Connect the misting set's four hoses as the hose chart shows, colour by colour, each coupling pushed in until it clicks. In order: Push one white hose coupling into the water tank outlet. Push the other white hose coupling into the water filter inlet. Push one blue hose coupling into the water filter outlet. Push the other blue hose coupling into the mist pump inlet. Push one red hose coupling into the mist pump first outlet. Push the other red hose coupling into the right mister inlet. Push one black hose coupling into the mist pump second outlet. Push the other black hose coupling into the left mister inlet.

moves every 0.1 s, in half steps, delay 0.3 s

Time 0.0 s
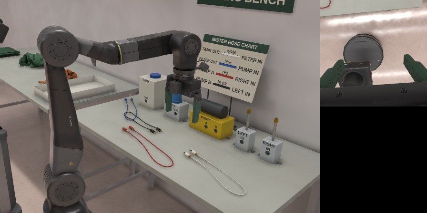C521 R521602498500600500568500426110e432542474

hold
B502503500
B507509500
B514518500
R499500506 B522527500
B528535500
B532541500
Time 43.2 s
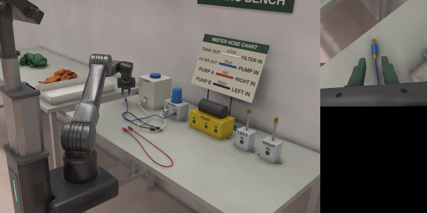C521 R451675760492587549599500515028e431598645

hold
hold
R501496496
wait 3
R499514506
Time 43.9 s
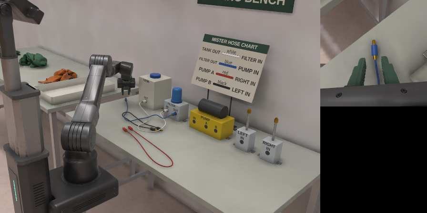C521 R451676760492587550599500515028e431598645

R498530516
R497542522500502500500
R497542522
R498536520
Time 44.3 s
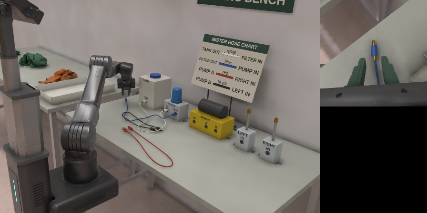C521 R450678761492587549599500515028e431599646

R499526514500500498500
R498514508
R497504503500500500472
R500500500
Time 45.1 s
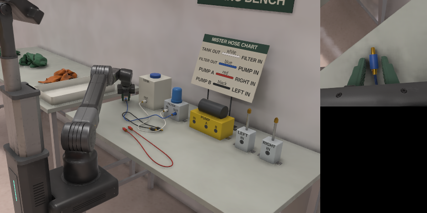C521 R450689768493587549599500514028e431613652

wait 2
R498482491
R498466483
R497446469
R498436454500504500500
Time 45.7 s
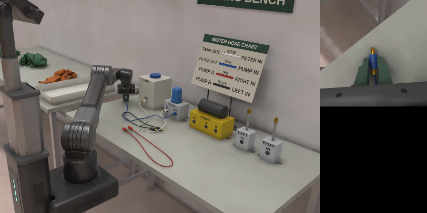C521 R450689768493587549599500514013e431613652

R503434431500510500500
R514444411500516500500
R533458401500520500500
R547474400500522500500
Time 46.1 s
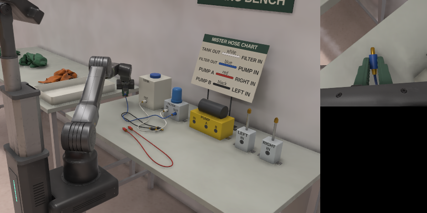C521 R449677760494587550599500512013e430601646

R556484404498522500500
R564490406498522500500
R572494410500522500500
R574496410500522500500
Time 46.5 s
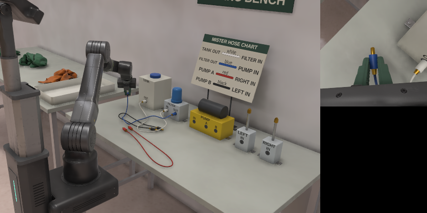C521 R457669739502586550600500497013e431579631

R575498412500522500500
R575498414500522500500
R577498415498522500500
R577498413498522500500
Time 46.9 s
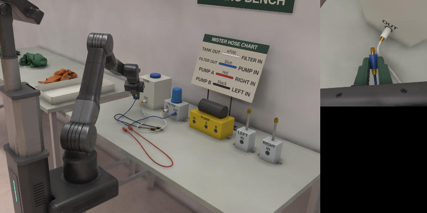C521 R471668722509586550598500482013e436568620

R577498413500522500500
R577498413500522498500
R577500415500522498500
R577502415500522500500
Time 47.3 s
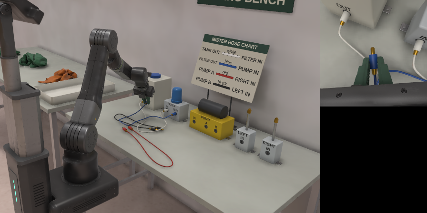C521 R490668701518587547593500464013e441562611

R577502413500522500500
R575506412498522500500
R573508412498522500500
R575510412500522500500
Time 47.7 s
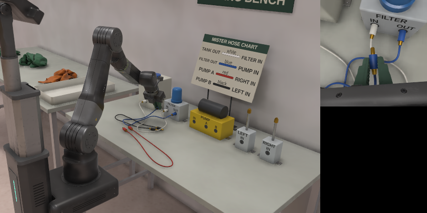C521 R507669682525586544586500449013e447558603

R573516414500522498500
R574524418500520498500
R581532442500518500500
R587534470500514500500
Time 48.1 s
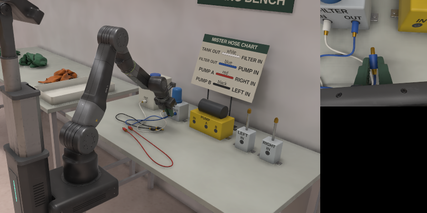C521 R523671663532586539576500436013e453557596

R570524499
R547510519
R526500520
R515498514
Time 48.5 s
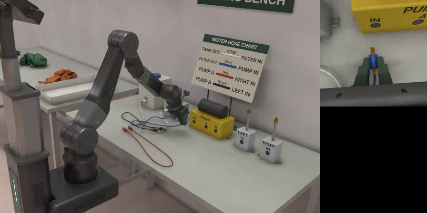C521 R541678653536587535568501427013e464561596

R507498506500502500500
hold
R498498500
hold
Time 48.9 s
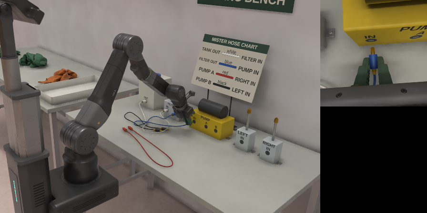C521 R547679657537586534568500427013e468565599

R498498500
hold
R498498500
R498500502
hold
R498498500
hold
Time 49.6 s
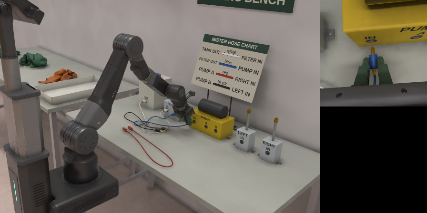C521 R547679657537586534568500426013e469565600

hold
R503498503
R507498506
R509500506
R509500506
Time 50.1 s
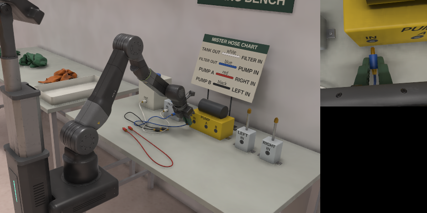C521 R546679657537586534568500426013e468565600

R508498508
R510498508500498498500
R510500510
R514498511
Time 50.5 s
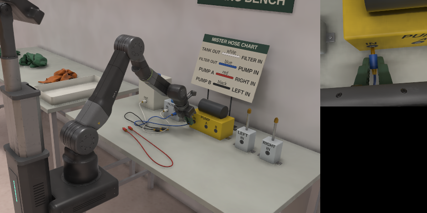C521 R549679659537587534568500426013e470567601

R517500516
R519500517503500497500
R520500519505500495500
R522500521
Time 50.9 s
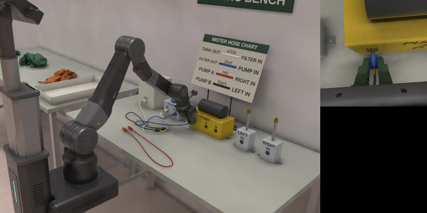C521 R550679660537587534568500427013e471568602

R522500521
R524500522506500493500
hold
R517500516
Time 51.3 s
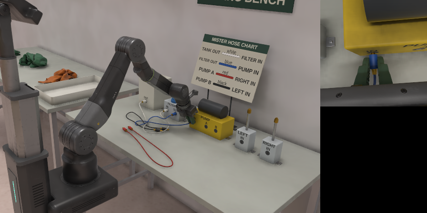C521 R551679661536587533568500427013e472569603

R510498510503500497500
R503498503
R498498498
R495498495500500498500
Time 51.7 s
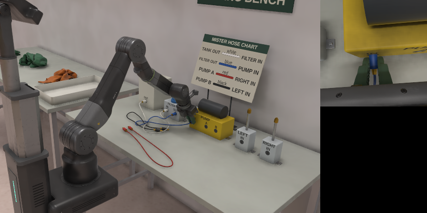C521 R551679662537587534568500427013e472569603

R493498494
hold
hold
R498496498500500500500 B500500500
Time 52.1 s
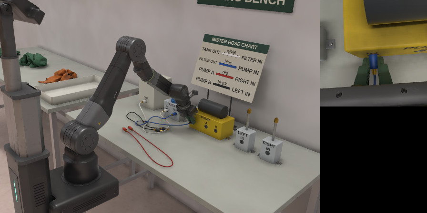C521 R551679662538586534568500426013e471568603

hold
hold
hold
R498498498
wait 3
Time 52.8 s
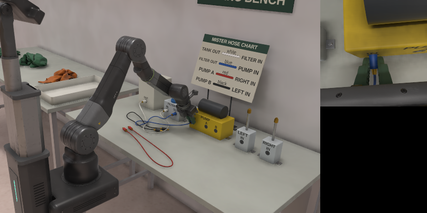C521 R551679662538586534568499426013e471568602

R498498498500500500514
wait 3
R497496497
R488484491
R477472483500498500500
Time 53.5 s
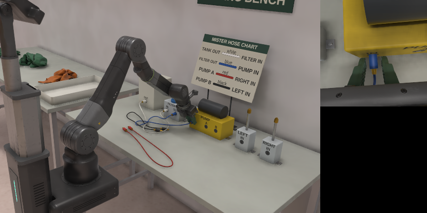C521 R551679662538586534568500426027e471568602

R464460478500494500500
R452458477500490502500
R439464480500478500500
R430474482500468500500
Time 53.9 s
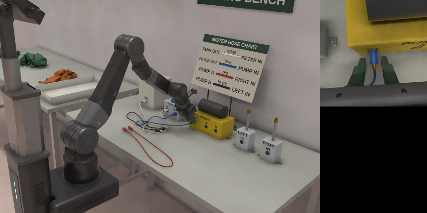C521 R549676660538586534568499427027e469565600

R428484484500464500500
R427492486500462502500
R425496485500462502500
R425496485500462500500
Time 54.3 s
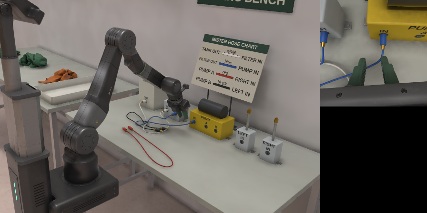C521 R538670656533586539577499436027e460557592

R423496485500460500500
R423498485500460502500
R423500485500462502500
R425498485500462500500
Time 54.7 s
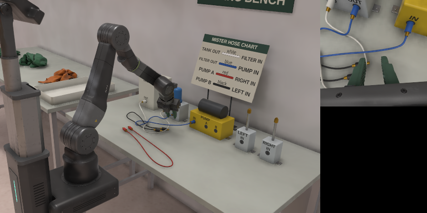C521 R520668653519586547593499463027e454553586

R424500483500462500500
R424500483500462500500
R426500483498462500500
R426500483498462502500
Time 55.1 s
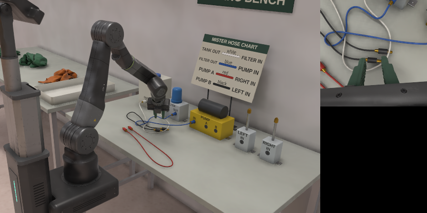C521 R504668650505586550600500492027e449550581

R424502483500462502500
R424504483500462500500
R426508483500462500500
R429512488500464502500
